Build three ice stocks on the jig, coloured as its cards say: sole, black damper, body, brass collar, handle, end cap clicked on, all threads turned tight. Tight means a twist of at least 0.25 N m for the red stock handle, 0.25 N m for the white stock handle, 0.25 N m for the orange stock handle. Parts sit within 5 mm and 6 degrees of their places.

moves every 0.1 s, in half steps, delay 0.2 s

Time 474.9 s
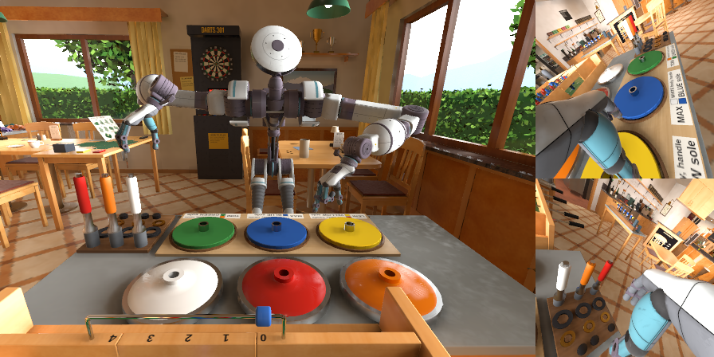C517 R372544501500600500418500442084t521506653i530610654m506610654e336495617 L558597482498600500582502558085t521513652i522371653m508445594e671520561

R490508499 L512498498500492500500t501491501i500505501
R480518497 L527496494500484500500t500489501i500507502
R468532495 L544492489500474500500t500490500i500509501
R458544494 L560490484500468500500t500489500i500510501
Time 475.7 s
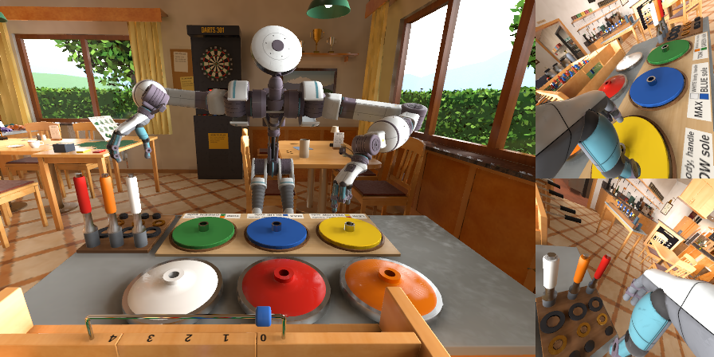C517 R360557499500600500418500442084t521506653i530610654m506610654e336493620 L575594478498600499562501579052t522490653i522389655m508446593e676517573

R455590452 L608482471500464500500t500497500i500511500
R464588445 L608484471501464497500t500498500i500504500
R473588437 L608482471501464497500t500498500i500504500
R480588433 L606484472501462497500t500498500i500503500m500500499
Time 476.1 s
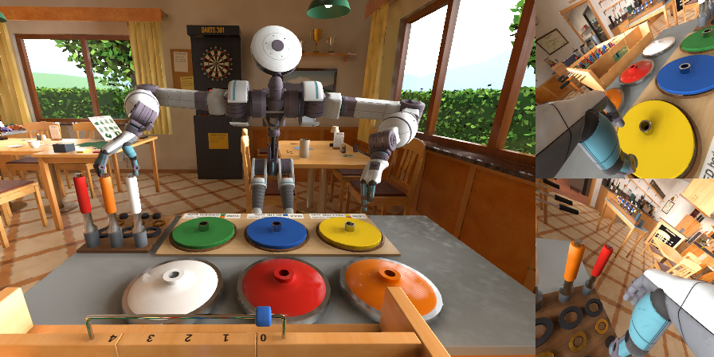C517 R350575490500600501418501442084t521506653i530610654m506610654e335496612 L597591472499600500539501592039t521483653i521401655m508446593e678512584

R484588431 L609484473499462498500t500492499i501510499m500500497
R485586433 L607484474499464498500t500499500i500501500m500499500
R489580440 L609482473499464498500m500500501
R493572447 L606482472499464498500
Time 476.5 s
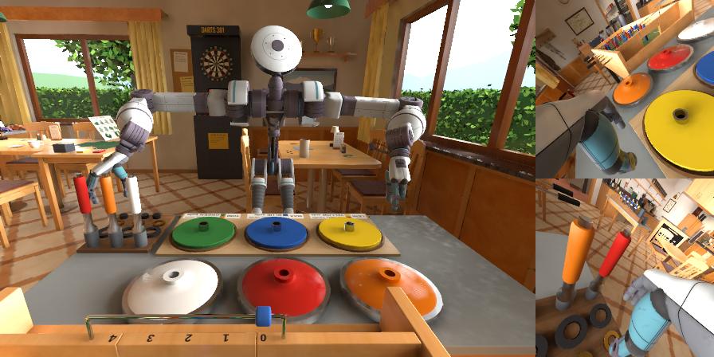C517 R346592476500600501418501442084t521506653i530610654m506610654e335505598 L619587466499600500514500599030t521477653i522407654m508446591e680509590

R495558459 L603484474501462497500
R496544472 L596484475501462497500
R498528488 L582486479499464498500
R500518496 L568488482499464498500
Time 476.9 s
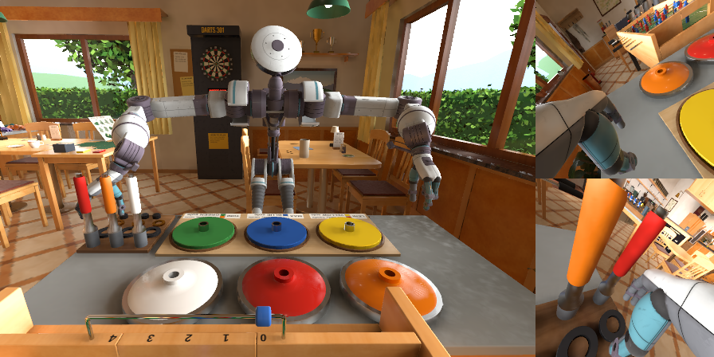C517 R345605468500600501418500442084t521506653i530610654m506610654e336513588 L640584461499600500487500599035t521480653i521404655m508446593e680508592

R500508500 L548492487499470498500
R500504500 L532496491501478497500
L514498497
L503498498500496500500
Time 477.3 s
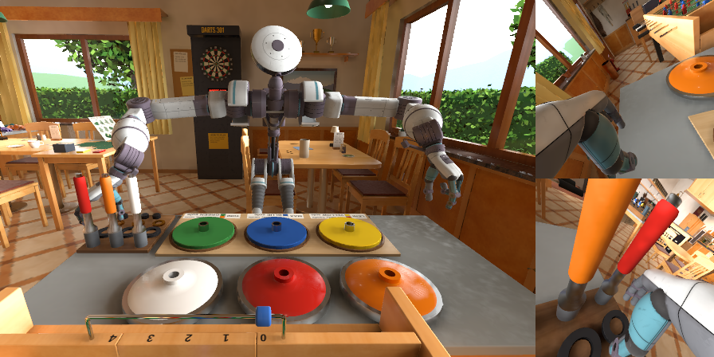C517 R345607467500600500418500442084t521506653i530610654m506610654e336514587 L651582458499600500467500594035t521480653i521404655m508446593e680508591

L500500500
hold
hold
hold
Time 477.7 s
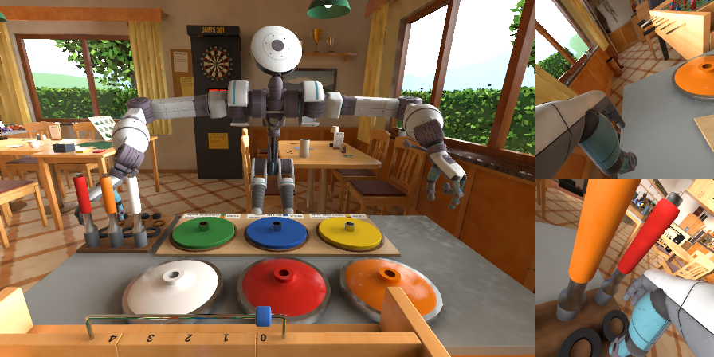C517 R345607467500600500418500442084t521506653i530610654m506610654e336514587 L652582458499600500465500594035t521480653i521404655m508446593e680508591

R500510500
R501522502
R503536501
R502540499t500502500i500497500m500498500
R502536499t500506500i500494500m500495500
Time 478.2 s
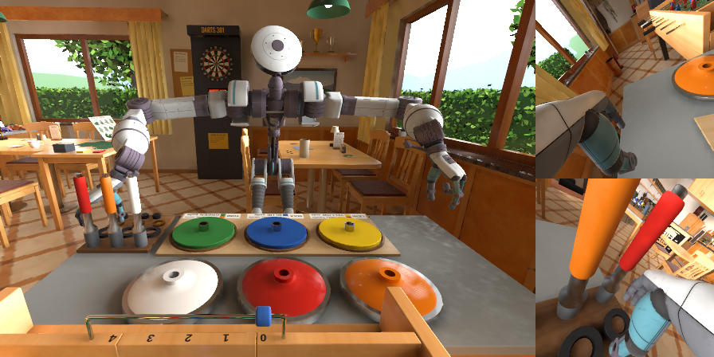C517 R345611467500600500418500442084t521506653i530610654m506610654e337515586 L652582458499600500465500594035t521480653i521404655m508446593e680508591

R498526501t500509500i500491500m500492500
R498514501t500511500i500490500m500490500
R500508500t500504500i500495500m500495500
Rt500503500i500495500m500495500
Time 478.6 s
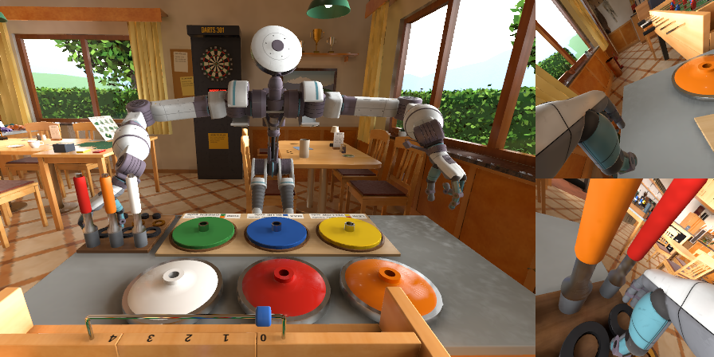C517 R345617467500600500418500442066t522515653i530600654m506602655e337517585 L652582458500600500465500594035t521480653i521404655m508446593e680508591

Rt500501500i500498500m500499500
R501502502t500507500i500496500m500498500
Rt501513499i500493499m500497499
Rt501513499i500492499
Rt501514498i500490499m500494499
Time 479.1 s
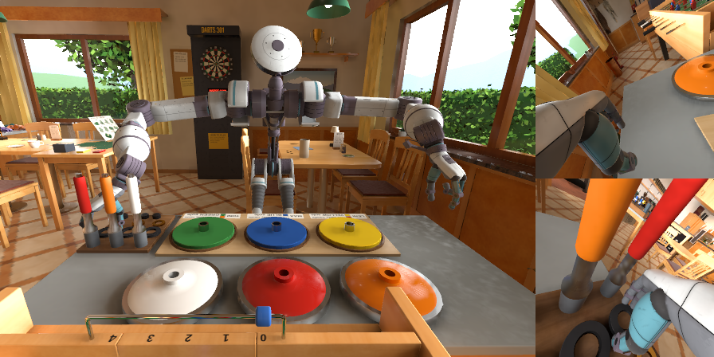C517 R345617467500600500418500442060t522518653i530598654m506599654e337517585 L652582458499600500465500594035t521480653i521404655m508446593e680508591

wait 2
Rt500510499i499493499m500495499
Rt500504500i500498500m500499500
Rt500500501i500501500m500501500
Rt500499500
Ri500501500m500501500
Rt500499500i500501500m500501500
Rt500497500i500503500m500503500
Rt500494500i500507500m500506500
Rt500493500i500505500m500504500
hold
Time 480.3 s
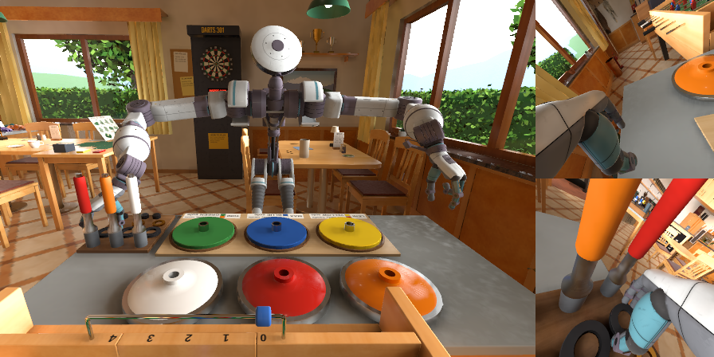C517 R345618467500600500418500442066t522515653i530601654m506602654e337517585 L652582458499600500465500594035t521480653i521404655m508446593e680508591

Rt500499500i499501500m500501500
R500502500t500501500
R500504500t500502500i500498500m500498500
Rt500506500i500494500m500495500
R500506500t500509500
Rt500510500i500495500m501500500
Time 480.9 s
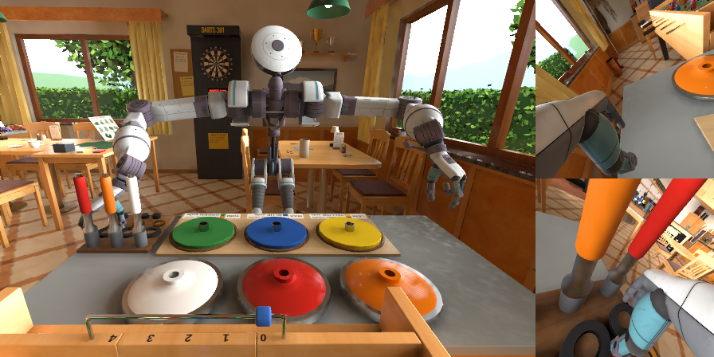C517 R345618467500600500418500442074t522510653i530603654m505604654e337517585 L652582458499600500465500594035t521480653i521404655m508446593e680508591

Rt500505500i500495500
Rt500505500i500495500
hold
Ri500501500
hold
Rt500505500
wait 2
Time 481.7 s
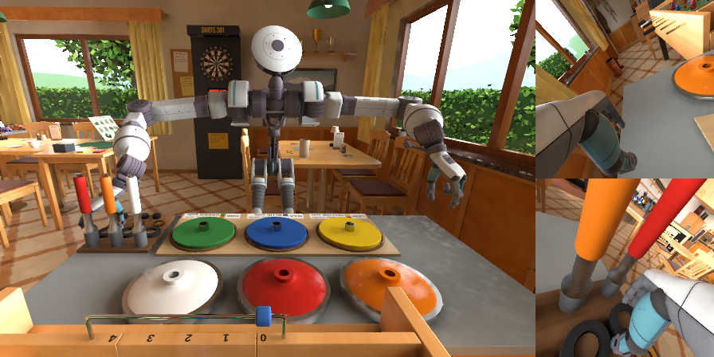C517 R345618467500600500418500442068t521514653i530600654m506605655e337517585 L652582458499600500465500594035t521480653i521404655m508446593e680508591

R499506498
hold
R499504498
hold
Rt500503500i500498500m500499500
Rt500509500i500494500m500497500
Rt501514498i500491499m500495499
Rt501514498
Rt501514498i500490499m500493499
hold
Rt501513499i500488499m500496500
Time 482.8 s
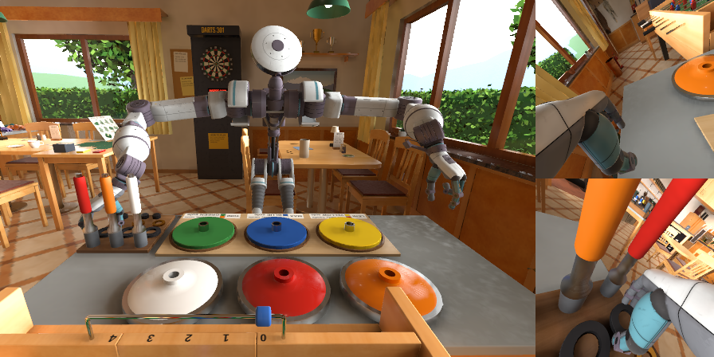C517 R345618467500600500418500442060t521519653i530598654m506601654e337517585 L652582458499600500465500594035t521480653i521404655m508446593e680508591

Rt501514499
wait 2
R500500500
R500496500
R500486500
R501476502t501513499i499490499
R501464511t501512499
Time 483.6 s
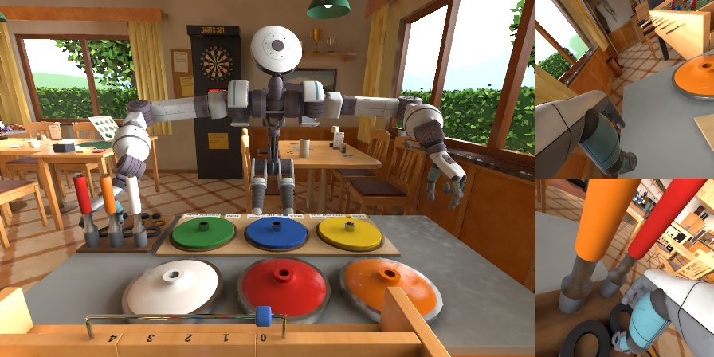C517 R345617467500600500418500442060t521518653i531597655m506600654e337517585 L652582458500600500465500594035t521480653i521404655m508446593e680508591

R507458524i499491499 L500500500
R520464548m500498500
R541478564
R571484552502494499500
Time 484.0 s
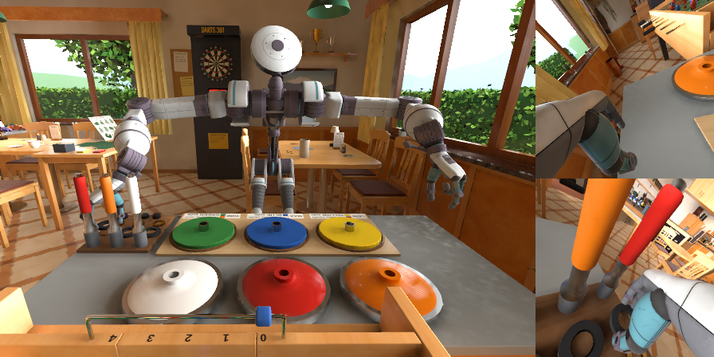C517 R347609472499600500418499442060t521518653i530597655m506600654e336512590 L652582458499600500465500594035t521480653i521404655m508446593e680508591

R597482525502490499500
R614480502502484499500
R617480491502478499500
R616478485500474500500
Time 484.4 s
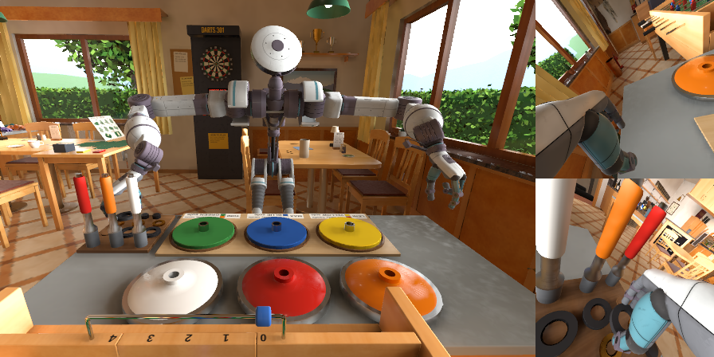C517 R364605479499600500422499437060t521518653i530597655m506600654e336511592 L652582458499600500465500594035t521480653i521404655m508446593e680508591

R612478483500474500500
R614478482501476497500e510528453
R611480481501476497500e513528449
R613482480500476500500e514530444
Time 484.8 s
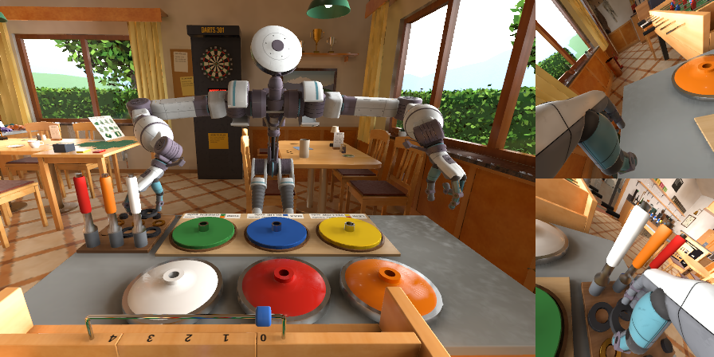C517 R388601476499600500434499425060t521518653i530597655m506600654e337516585 L652582458500600500465500594035t521480653i521404655m508446593e680508591

R611486481500476500500
R605492482502474499500
R592496484502474499500
R572504489499476498500
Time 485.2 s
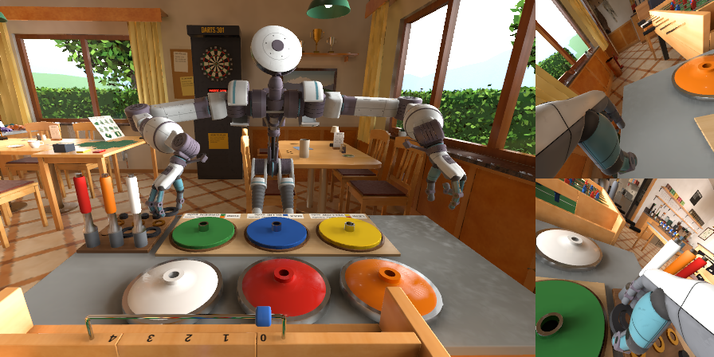C517 R410598472499600500449500414060t521518653i530597655m506600654e341523573 L652582458500600500465500594035t521480653i521404655m508446593e680508591

R551512492499476498500
R526516497500480500500
R512514498500486500500
hold
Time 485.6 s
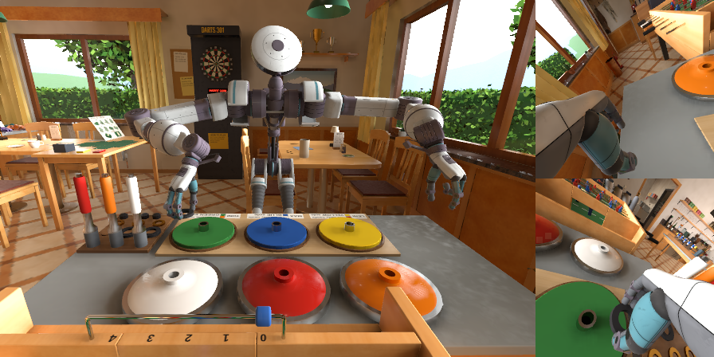C517 R421600470499600500463500407060t521518653i530597655m506600654e343527567 L652582458500600500465500594035t521480653i521404655m508446593e680508591

R500504500499498498500
hold
hold
hold
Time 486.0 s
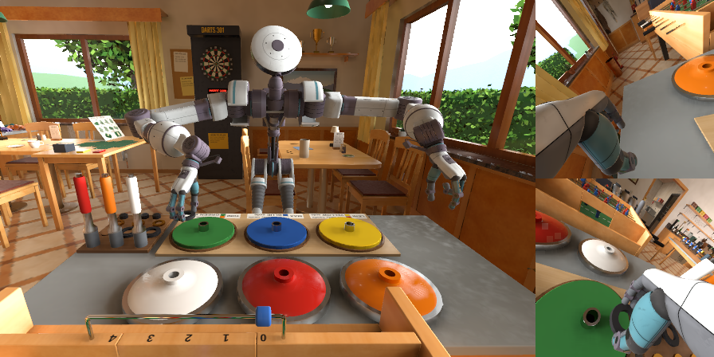C517 R422601470500600500466500406060t521518653i530597655m506600654e343527568 L652582458499600500465500594035t521480653i521404655m508446593e680508591

R511500499
R526502497
R545504495
R556506493e523526455
R558508492e525526451
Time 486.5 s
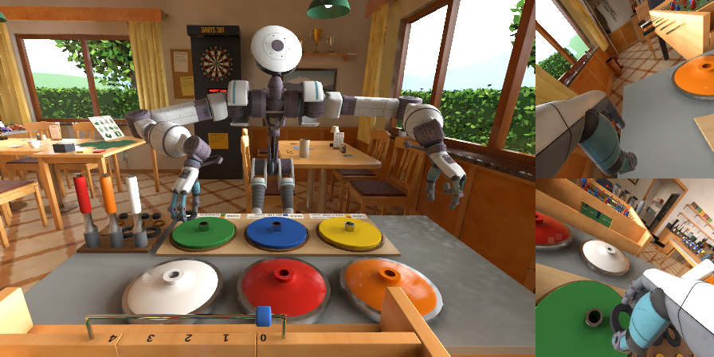C517 R425601469500600500466500406060t521518653i530597655m506600654e344530565 L652582458500600500465500594035t521480653i521404655m508446593e680508591

R553510493e525526456
R539514496
R526514497
R512516500
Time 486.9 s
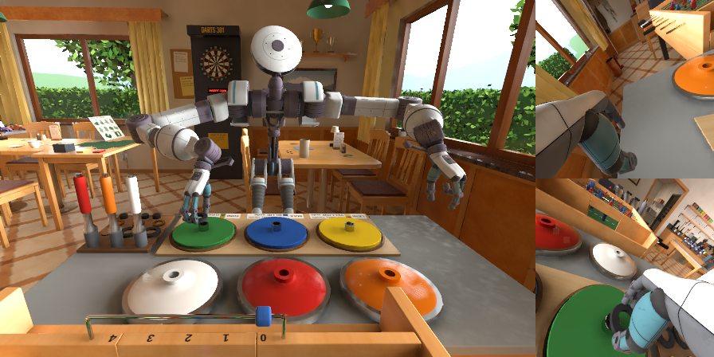C517 R436603468500600500466500406060t521518653i530597655m506600654e349535556 L652582458500600500465500594035t521480653i521404655m508446593e680508591

R504512500
R500510500
R500510500
R500510500
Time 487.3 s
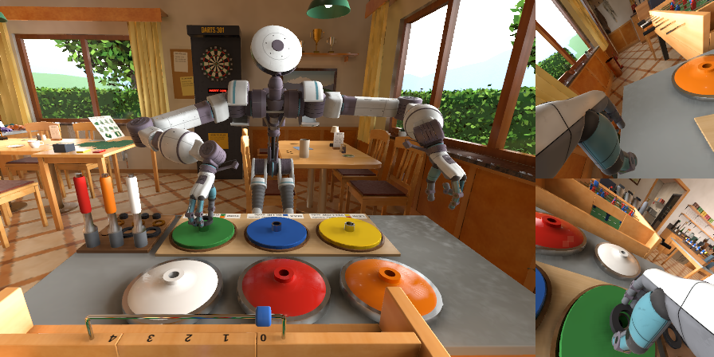C517 R439606468500600500466500406060t521518653i530597655m506600654e351537555 L652582458500600500465500594035t521480653i521404655m508446593e680508591

R500510500
hold
hold
hold
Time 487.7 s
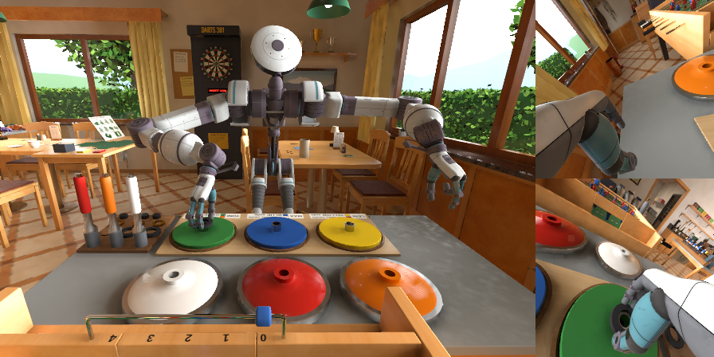C517 R439608468500600500466500406060t521518653i530597655m506600654e351538555 L652582458499600500465500594035t521480653i521404655m508446593e680508591

R500510500
R500520500
R500524500
R500520500t501509499i499493499
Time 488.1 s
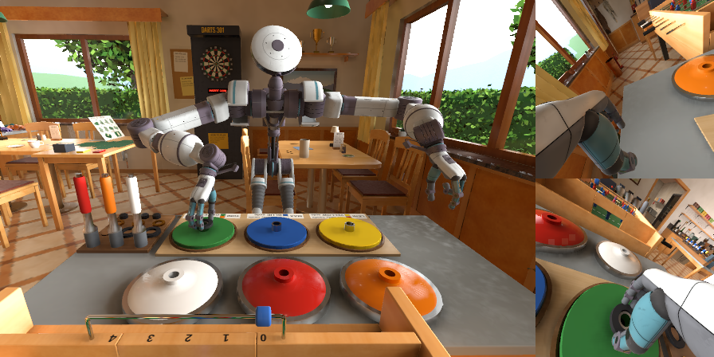C517 R439610468500600500466500406060t521518653i530597655m506600654e351538555 L652582458499600500465500594035t521480653i521404655m508446593e680508591

R500514500t500503500i500498500m500499500
R500510500t500499500i500501500m500501500
hold
R500500500t500499500i500501500m500501500
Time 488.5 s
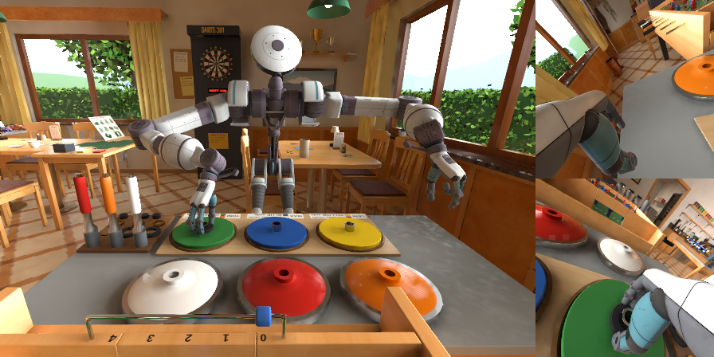C517 R439613468500600500466500406062t521517653i530598655m506600654e351540555 L652582458499600500465500594035t521480653i521404655m508446593e680508591

Ri500501500m500501500
Rt500497500i500503500m500503500
Rt500492500i500507500m500507500
Rt501488500i500510500m500509500
Ri500509500m500509500
Rm500505500
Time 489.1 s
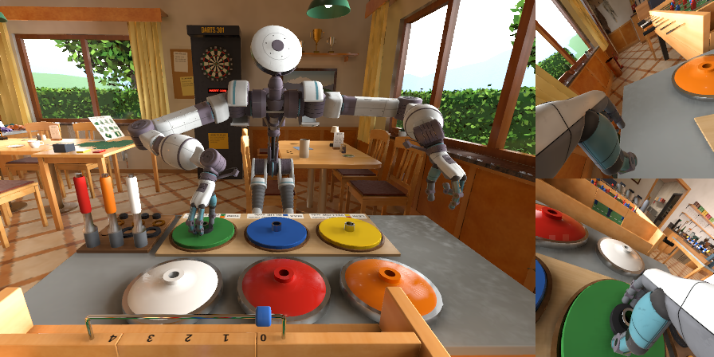C517 R439613468500600500466500406074t521511653i530604655m506606655e351540555 L652582458499600500465500594035t521480653i521404655m508446593e680508591

R500498500t499500500i500501500m500501500
R500486500t500501500m500498500
R500472500
R500454500t500501500
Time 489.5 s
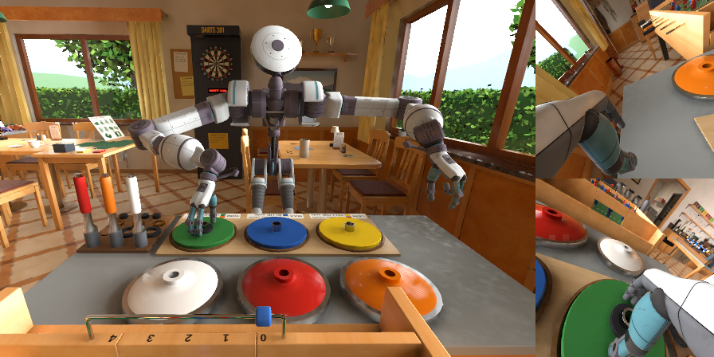C517 R439613468500600500466500406086t521505653i530610655m506612655e351539555 L652582458499600500465500594035t521480653i521404655m508446593e680508591

R500440500
R498422501
R498408501
R494398501e487452498
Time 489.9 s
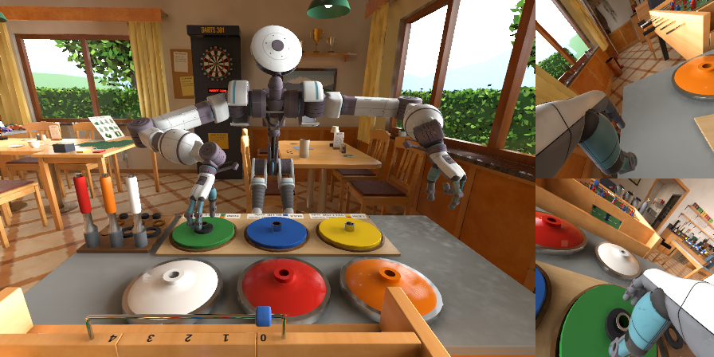C517 R439603468500600500466499406085t522506653i530610655m506611655e350535555 L652582458499600500465500594035t521480653i521404655m508446593e680508591

R483396503e485450506
R460406507503504501500
R441422513502510499500
R418454517500516500500
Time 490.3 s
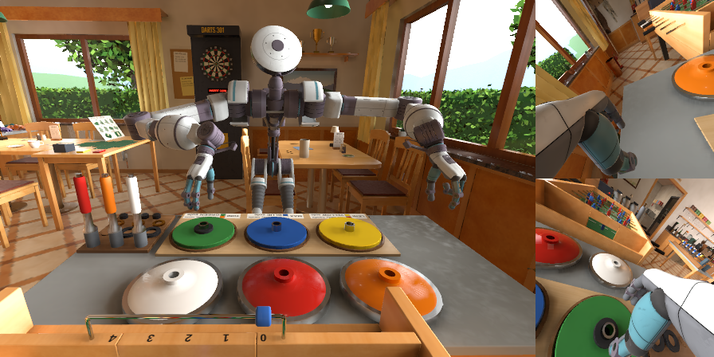C517 R436582468500600499466499406085t522506653i530610655m506611655e347526557 L652582458499600500465500594035t521480653i521404655m508446593e680508591

R403488520500522500500
R397520521500524500500
R399538521500526500500
R402548519501524502500
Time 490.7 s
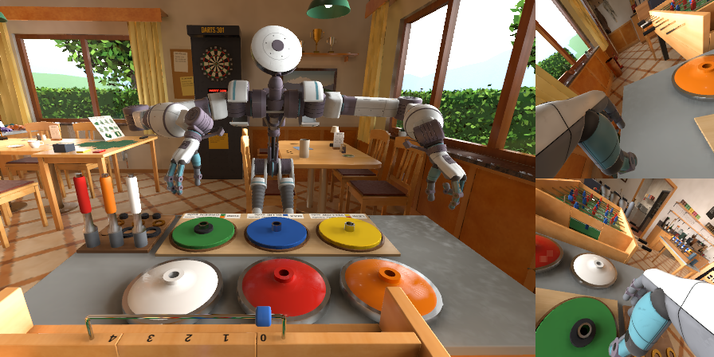C517 R419575472500600500455500411085t522506653i530610655m506611655e340519571 L652582458499600500465500594035t521480653i521404655m508446593e680508591

R405550519501524502500
R407550518500524500500
R404552518500526500500
R405552515500526500500
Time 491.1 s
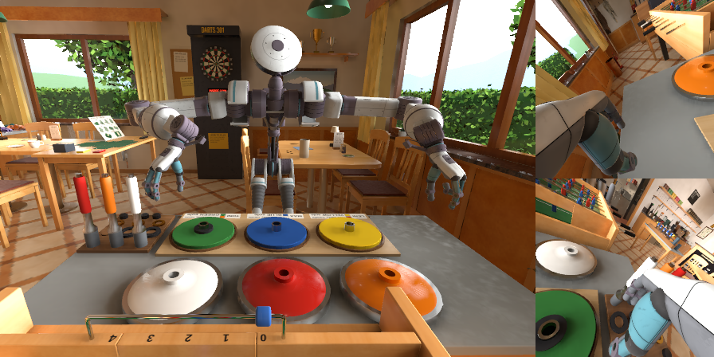C517 R399584476500600500440500420085t522506653i530610655m506611655e337514583 L652582458499600500465500594035t521480653i521404655m508446593e680508591

R405552510500524500500
R406550500499524503500
R411550489499524503500
R432540465500520500500
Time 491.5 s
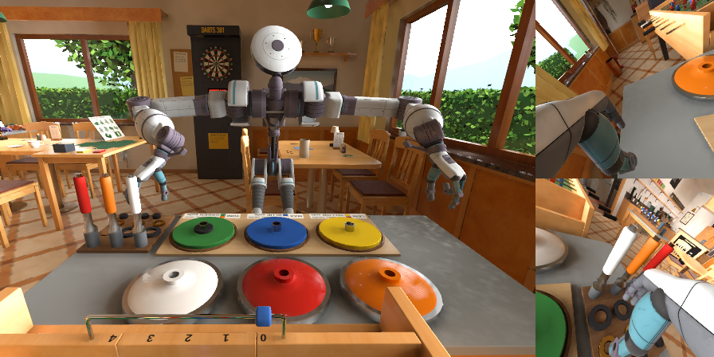C517 R380595479501600500427501432085t521506653i530610655m506611655e336511590 L652582458499600500465500594035t521480653i521404655m508446593e680508591

R455530445500514500500
R477526447e509526456
R489526460
R497520479
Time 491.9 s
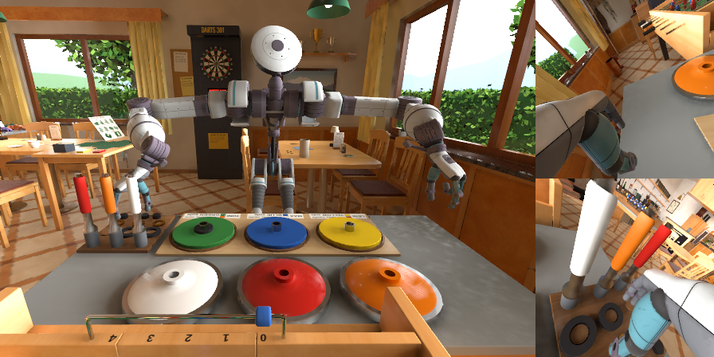C517 R367603471501600500419501442085t521506653i530610655m506611655e337516584 L652582458500600500465500594035t521480653i521404655m508446593e680508591

R501516493
R500508500
hold
hold
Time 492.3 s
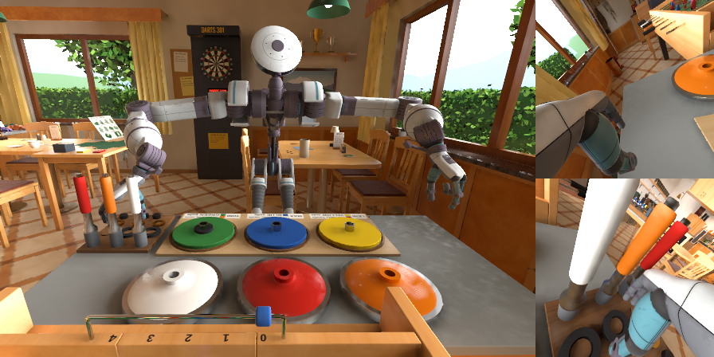C517 R366607467500600500419500442085t521506653i530610655m506611655e338518582 L652582458500600500465500594035t521480653i521404655m508446593e680508591

hold
hold
R500512500
R500524500
R500538500
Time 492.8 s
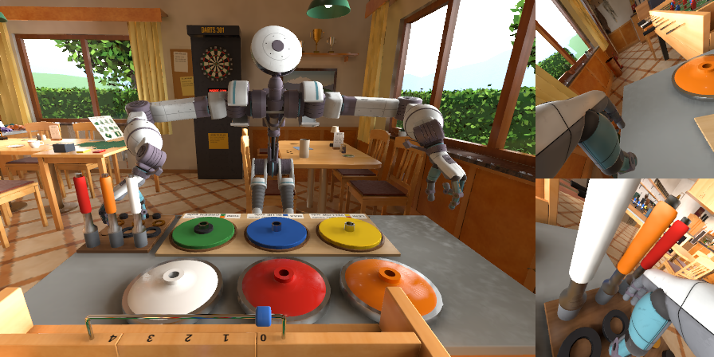C517 R366607467500600500419500442085t521506653i530610655m506611655e338518581 L652582458499600500465500594035t521480653i521404655m508446593e680508591

R499544498t500501500i500499500m500498500
R500540500t500504500i500495500m500495500
R500528500t500508500i500492500m500492500
R500516500t500510500i500490500m500490500
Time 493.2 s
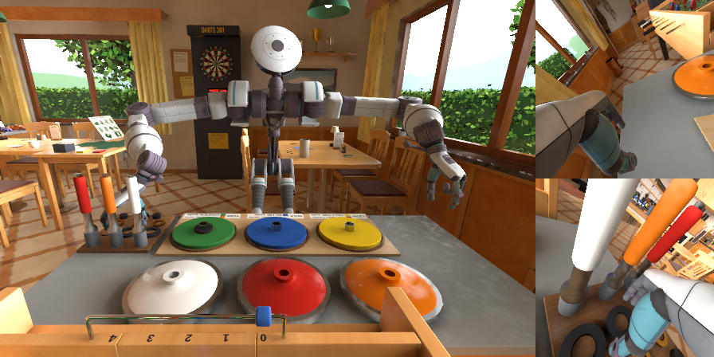C517 R366616467500600500419500442081t522507653i530608655m506608655e338521580 L652582458500600500465500594035t521480653i521404655m508446593e680508591

R500510500t500511500i500495500m500494500
Rt500503500i500495500m500495500
R501504502t500502500i500495500m500495500
Rt500498500i500499500m500499500
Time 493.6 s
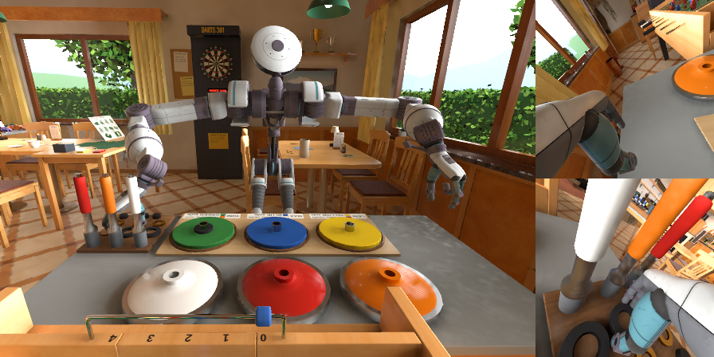C517 R366618467500600500419500442063t522516654i530599655m506600655e339522579 L652582458499600500465500594035t521480653i521404655m508446593e680508591

Rt500504500i500498500m500499500
Rt500510499i500495499m500497499
Rt500514498i500492499m500496499
hold
Rt501515498i499491499m500493499
hold
R500500500
R500494500t501514499i500491499
R500486500
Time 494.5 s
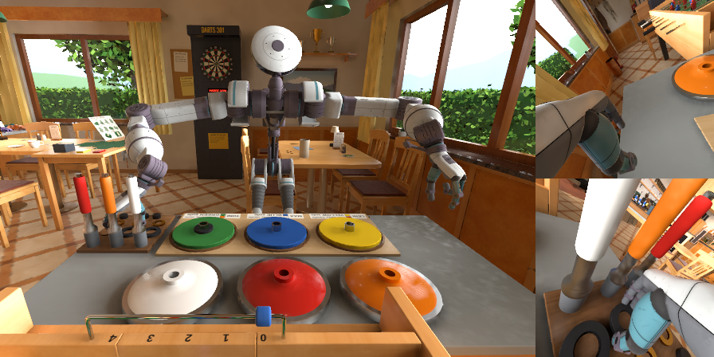C517 R366618467500600500419500442059t522518653i530597654m505599654e339522579 L652582458499600500465500594035t521480653i521404655m508446593e680508591

R500474500
R499458503t500513498i499493499m501495499
R503446510t500512499
R513442532t500511499i500494500
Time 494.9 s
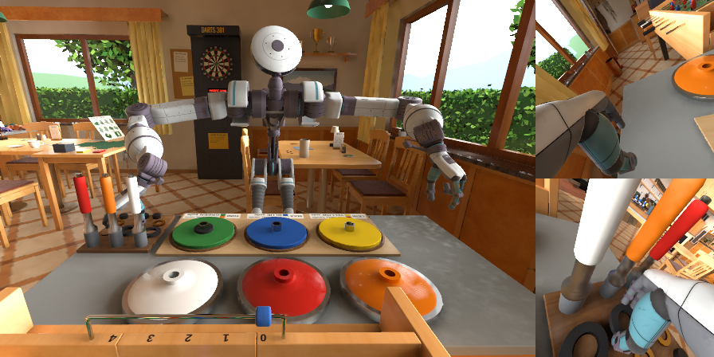C517 R366614467500600500419500442059t522518653i530596654m505598654e338520581 L652582458500600500465500594035t521480653i521404655m508446593e680508591

R529450555
R559464559
R588482549t500511499i499494499
R612492526502498499500
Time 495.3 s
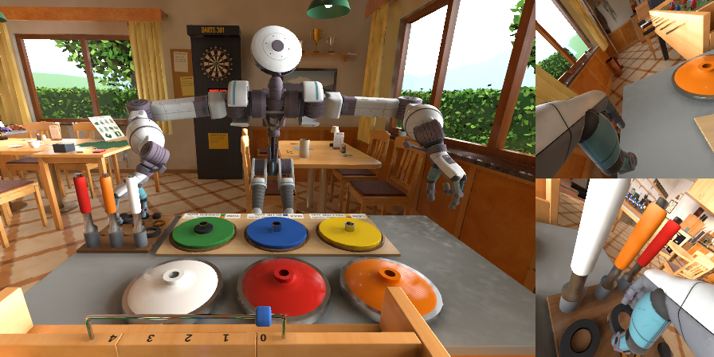C517 R370603475500600500419499442060t522517653i530596655m506598654e336514587 L652582458499600500465500594035t521480653i521404655m508446593e680508591

R618496509502494499500t500510499i499495499e513532446
R620496496502488499500
R620494492502484499500t500511499
R621492491502482499500
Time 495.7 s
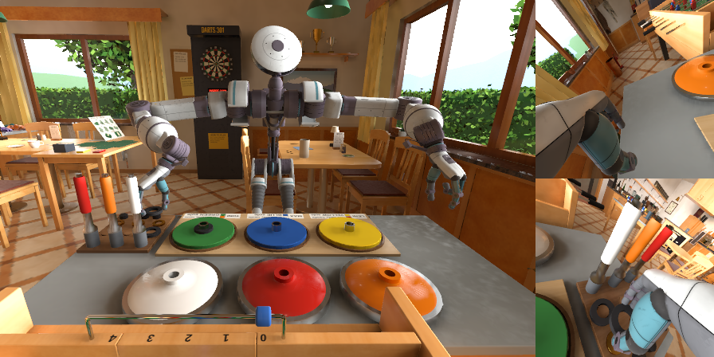C517 R392601480500600499420500440060t522517653i530596654m506598654e339520578 L652582458500600500465500594035t521480653i521404655m508446593e680508591

R619490487500482500500
R618492486500482500500
R619494487500484500500
R619494487500484500500e549540412
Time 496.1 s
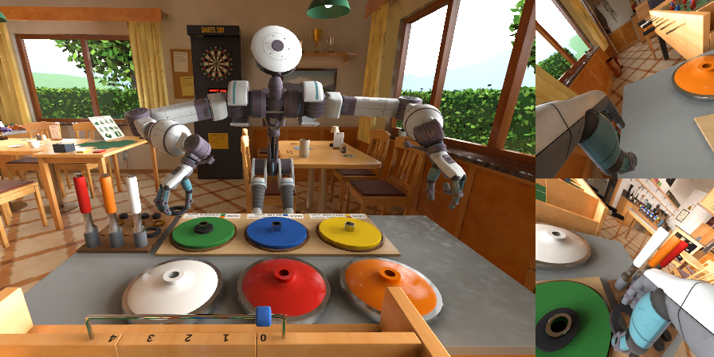C517 R416599478500600499428500430060t522517653i530596654m506598654e345530563 L652582458500600500465500594035t521480653i521404655m508446593e680508591

R619492487500482500500e555540414
R617492487502482499500e560538415
R618494488502482499500
R618492488500482500500
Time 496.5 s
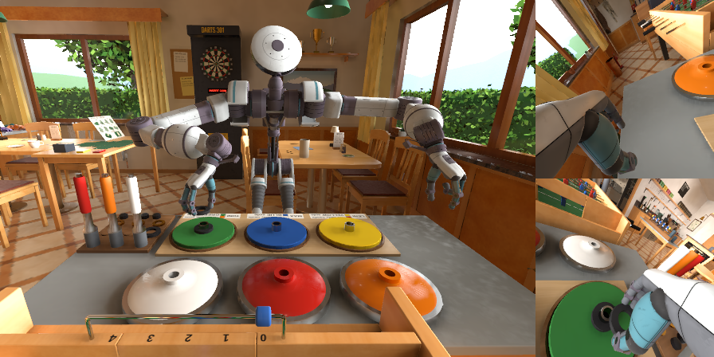C517 R440598475500600499437499422060t522517653i530596654m506598654e356539545 L652582458500600500465500594035t521480653i521404655m508446593e680508591

R619492487500482500500e574516412
R619494487499484498500e574480403
R617498487499484498500e574450399
R606502488500482500500e574456412
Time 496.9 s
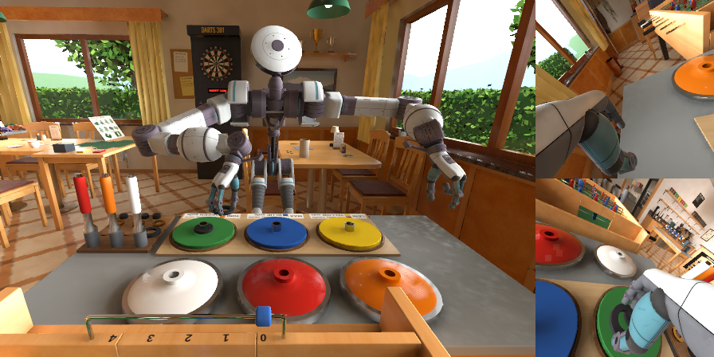C517 R464597472500600500447500415060t522517653i530596654m506598654e371542527 L652582458500600500465500594035t521480653i521404655m508446593e680508591

R594506491502482499500e567484436
R570514495502482499500e550504462
R550518495499484498500
R528516496499486498500
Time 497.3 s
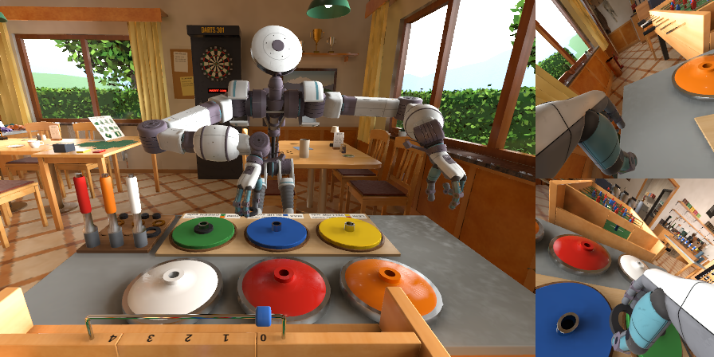C517 R485598470500600500458500409060t522517653i530596654m506598654e385537513 L652582458500600500465500594035t521480653i521404655m508446593e680508591

R513512499499490498500
R503508501
hold
hold
